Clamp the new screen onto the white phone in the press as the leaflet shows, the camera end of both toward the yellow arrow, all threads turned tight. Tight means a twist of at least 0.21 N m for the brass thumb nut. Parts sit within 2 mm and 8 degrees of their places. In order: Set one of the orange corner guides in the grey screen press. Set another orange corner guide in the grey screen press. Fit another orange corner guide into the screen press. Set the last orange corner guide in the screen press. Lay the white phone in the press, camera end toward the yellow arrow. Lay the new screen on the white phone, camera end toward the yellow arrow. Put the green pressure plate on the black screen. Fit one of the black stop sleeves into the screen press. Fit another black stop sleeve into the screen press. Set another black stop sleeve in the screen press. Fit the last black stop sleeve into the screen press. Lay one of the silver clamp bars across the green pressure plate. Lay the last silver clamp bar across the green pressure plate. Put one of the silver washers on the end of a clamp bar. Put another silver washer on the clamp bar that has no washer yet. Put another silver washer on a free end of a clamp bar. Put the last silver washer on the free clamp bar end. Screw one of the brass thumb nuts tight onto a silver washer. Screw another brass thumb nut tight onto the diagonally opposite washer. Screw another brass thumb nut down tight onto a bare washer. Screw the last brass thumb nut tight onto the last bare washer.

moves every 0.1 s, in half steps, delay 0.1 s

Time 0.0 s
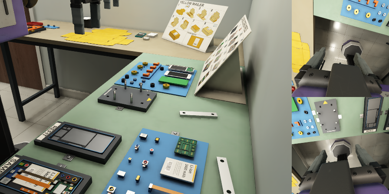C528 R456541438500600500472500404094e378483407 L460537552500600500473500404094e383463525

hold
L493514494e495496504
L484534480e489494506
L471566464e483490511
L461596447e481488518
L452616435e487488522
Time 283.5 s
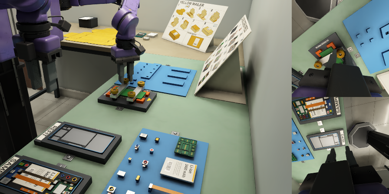C528 R438567384500600500405500532033e365506344 L484592457500600500593499537025e478522540

L498500501500578500500
L500500500
hold
hold
hold
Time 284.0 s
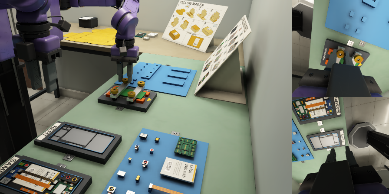C528 R438567384500600500405500532033e365506344 L484592457501600500598499482025e478526540

L500500500500500500510
hold
hold
hold
L500500500500492500500
L500500500500452500500
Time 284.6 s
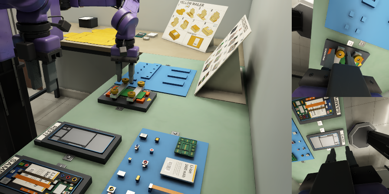C528 R438567384500600500405500532033e365506344 L484592457501600500598499482035e478526540

L500500500500404500500e500474494
L500500500500368500500
L498500501500354500500e499468496
L500498500500350500500
L498500501498348501500
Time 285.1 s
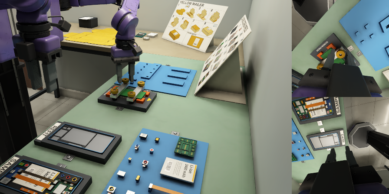C528 R438567384500600500405500532033e365506344 L484592457500600500589499545035e478521539

L500500500500348500500e496458489
L500500500500348500500
L500498500500348500500e494462489
L501498502500348500500
L500498500500348500500e491458486
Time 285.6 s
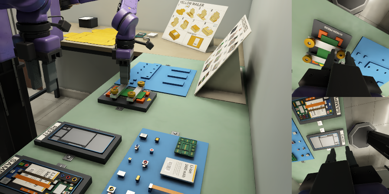C528 R438567384500600500405500532033e365506344 L484592457500600500499500600035e477512537

L500500500500348500500
L500500500500348500500e488456481
L500500500500348500500
L500498500500348500500e485454478
L500498500500348500500
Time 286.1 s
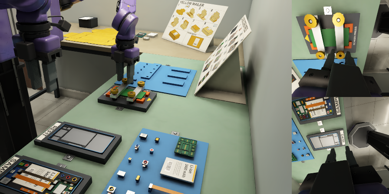C528 R438567384500600500405500532033e365506344 L483592457500600500410500543035e475503533

L500498500500348500500
L501500502500348500500e475450467
L500500500500350500500
L500500500500350500500e471454464
L500498500500348500500
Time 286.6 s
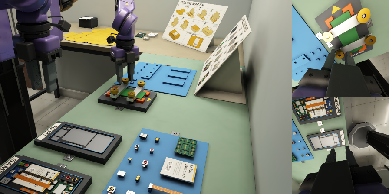C528 R438567384500600500405500532033e365506344 L483592457500600500421500439035e470492527

L501500502500348500500
L501500502500348500500e458456452
L500500500500348500500
L500498500500348500500e456464451
L500498500500350500500
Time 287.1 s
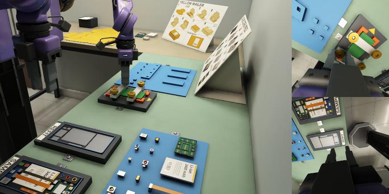C528 R438567384500600500405500532033e365506344 L483593457500600500520500402035e462482517

L500500500500350500500
L501500502499356498500e452476447
L503500501499392498500
L500498500500434500465
L500500500
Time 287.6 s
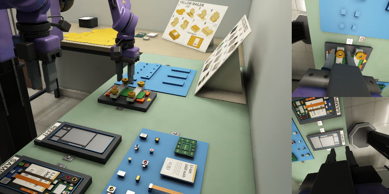C528 R438567384500600500405500532033e365506344 L483592457500600500595500468035e452476506

L500500500500490500500
hold
L500500500500508500500
L500500500500550500500
L500500500500598500500
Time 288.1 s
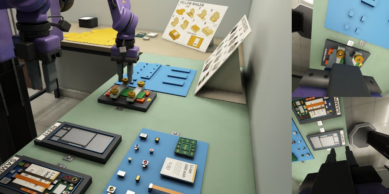C528 R438567384500600500405500532033e365506344 L484592457500600500598500480025e451476504

L500500500500634500500e545522551
L500500500500648500500
L502500499500652500500e556536562
L502500499500652500500
L502500499499652503500
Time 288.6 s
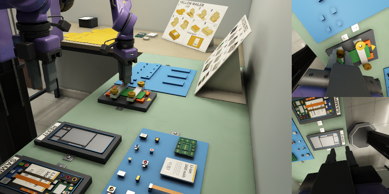C528 R438567384500600500405500532033e365506344 L483592458501600500546500411025e459480514

L501500497501652502500e547550555
L503500497501652502500
L503500497498652501500
L502500495498654501500e536556544
L502500495498654501500
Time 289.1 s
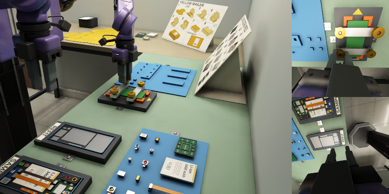C528 R438567384500600500405500532033e365506344 L483592458500600501441501419025e468489525

L500500496498652501500e529558538
L500500496498652501500
L500500494499652503500e522556530
L500500494499654503500
L498500494499654503500e517556523
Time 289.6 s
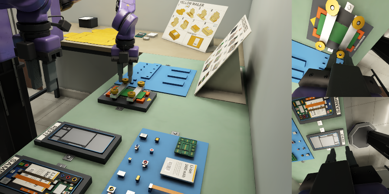C528 R439567384500600500405500532033e365506344 L484593458500600500402500518025e474500532

L498500494498654501500
L498500494498652501500e512552521
L496500495501652502500
L496500495501652502500e509550514
L497500497501654502500
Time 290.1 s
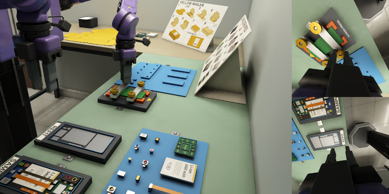C528 R439567384500600500405500532033e365506344 L484593458500600500473500596025e477510537

L497500497501654502500
L497500497501654502500e504540511
L497500499501654502500
L497500499500654500500e503548507
L497500499500654500500
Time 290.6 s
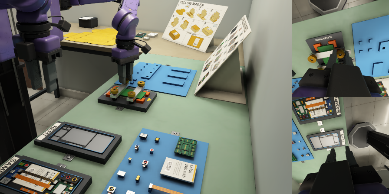C528 R438567384500600500405500532033e365506344 L484593458500600500575499566025e478519539

L497500499500644500500
L498500501500602500500
L500500500500556500500
Le501510502
hold
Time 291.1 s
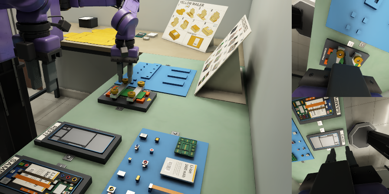C528 R438567384500600500405500532033e365506344 L484593458501600500599499484025e478525540

hold
hold
L500500500500500500510
hold
hold
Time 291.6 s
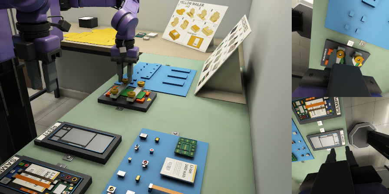C528 R438567384500600500405500532033e365506344 L484593458501600500598499481025e478526541

hold
L500500500500472500500
L500500500500426500500e500484496
L500498500500382500500
L498500501500360500500e499464492
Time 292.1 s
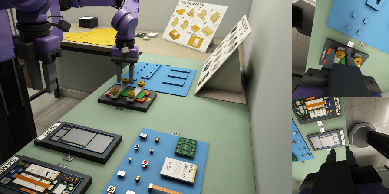C528 R438567384500600500405500532033e365506344 L484593457501600500600499496035e478525540

L498500501500350500500
L500500500500348500500e497462493
L500498500500348500500
L500498500500348500500e496464491
L500500500500348500500
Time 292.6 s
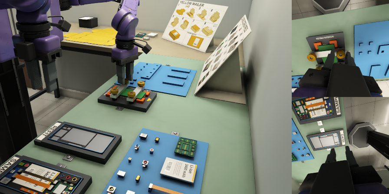C528 R438567384500600500405500532033e365506344 L484593457500600500552500586035e478517538

L500500500500348500500
L500500500500348500500e492458490
L500498500500348500500
L500500500500348500500e490458485
L500498500500350500500
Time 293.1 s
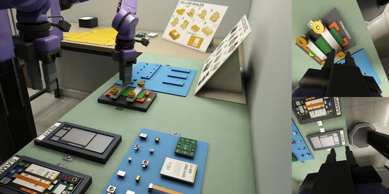C528 R438567384500600500405500532033e365506344 L483593457500600500446500584035e477508536

L500500500500348500500e486454480
L500500500500348500500
L500500500500348500500e479450474
L501498502500348500500
L500498500500348500500e475452469
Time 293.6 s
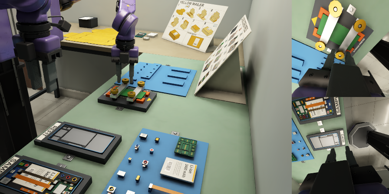C528 R438567384500600500405500532033e365506344 L483593457500600500401500489035e473498531

L501498502500348500500
L500500500500350500500e471454462
L500500500500350500500
L500500500500348500500
L500498500500348500500e457456450
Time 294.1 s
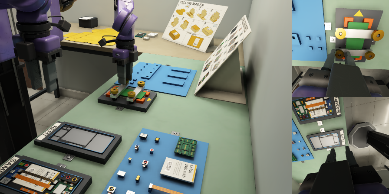C528 R438567384500600500405500532033e365506344 L483593457500600500465500406035e467487523

L501498502500348500500
L500500500500348500500e455464449
L501500502500348500500
L500500500500350500500e453472445
L502498499500372500500
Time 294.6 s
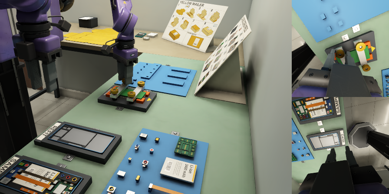C528 R438567384500600500405500532033e365506344 L483593458500600500569500427035e458479511

L502498499499414498500
L502500499499456498465
L499500503500484500500
L498500501
hold
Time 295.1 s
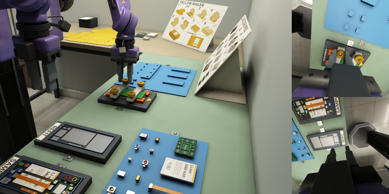C528 R438567384500600500405500532033e365506344 L484593457500600500598500480025e452476504

L500500500500524500500
L500500500500570500500e526512529
L500500500500610500500
L500500500500632500500
L500500500500640500500e549530556
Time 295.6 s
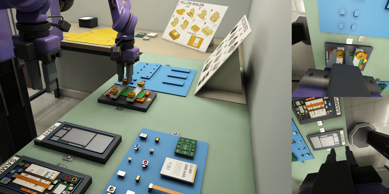C528 R438567384500600500405500532033e365506344 L483593458500600500587500451025e455477508

L502500499501642502500
L502500499501642502500
L502500499501642502500e547546555
L501500497498642501500
L503500497498642501500
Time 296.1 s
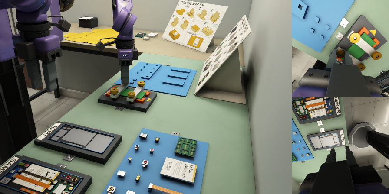C528 R438567384500600500405500532033e365506344 L483593458500600500502500400025e464484519

L503500497498642501500e536550544
L502500495498642501500
L502500495498642501500e530552540
L502500495498644501500
L500500496498644501500e525556533
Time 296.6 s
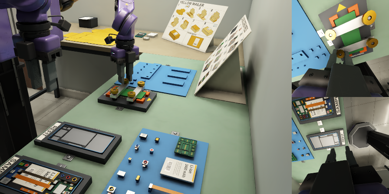C528 R438567384500600500405500532033e365506344 L483593458500600500415500448025e471494528

L500500494500644500500
L500500494500642500500e519554523
L500500494499642503500
L498500494499642503500
L498500494499642503500e512546519
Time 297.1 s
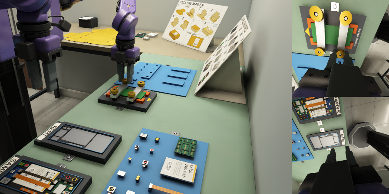C528 R439567384500600500405500532033e365506344 L484593458500600500412500547025e475504534

L498500494500642500500
L496500495500644500500e510550515
L496500495500644500500
L497500497501644502500
L497500497501642502500e505542509
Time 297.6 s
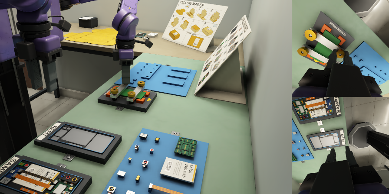C528 R439567384500600500405500532033e365506344 L484593458501600500497500600025e478513538

L497500497501642502500
L497500497501642502500
L497500499500644500500e502538506
L497500499500620500500
L497500499500578500500
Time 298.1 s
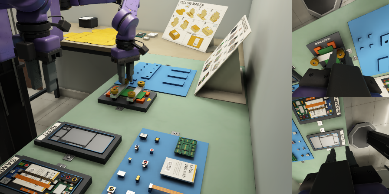C528 R438567384500600500405500532033e365506344 L484593458500600500584499554025e478521539

hold
hold
hold
hold
L498500501501548502500e501518502
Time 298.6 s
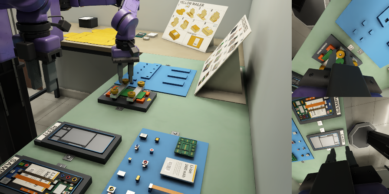C528 R438567384500600500405500532033e365506344 L484593457501600500597499524026e478523540

L498500501501586502500
L500500500500584500500
L500500500498550501500
hold
hold
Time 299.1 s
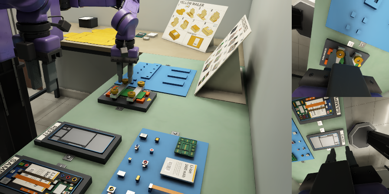C528 R438567384500600500405500532033e365506344 L484593458500600500599500484026e478526540

hold
hold
L500500500500498500512
hold
hold
hold
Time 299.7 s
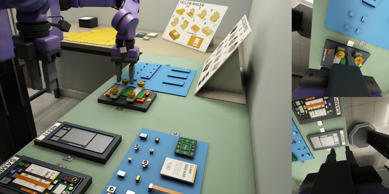C528 R438567384500600500405500532033e365506344 L484593458500600500598500482037e478527541

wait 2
L500474500
L496446501
L482406503e497450508
L464380507e493434509
L436372511e489428511
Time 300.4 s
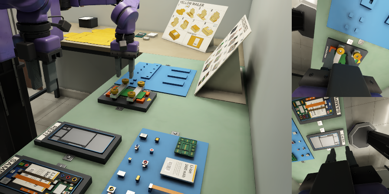C528 R439567384500600500405500532033e365506344 L483585458500600500598500482037e478522541

L418380516
L418406516
L435432514
L460462509
hold
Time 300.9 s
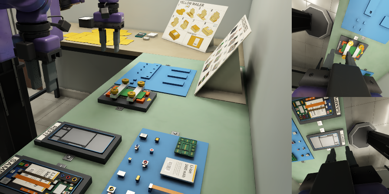C528 R438567384500600500405500532033e365506344 L469563460501600499598499482037e475508544

hold
hold
hold
hold
hold
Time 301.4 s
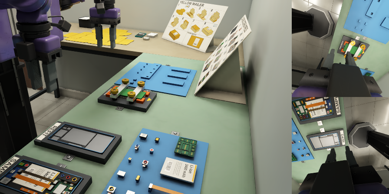C528 R438567384500600500405500532033e365506344 L466561461500600500598500482037e475506544

hold
hold
hold
hold
hold
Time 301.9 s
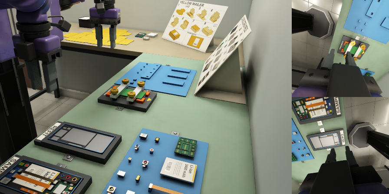C528 R438567384500600500405500532033e365506344 L466561461500600500598500482037e475506544

done
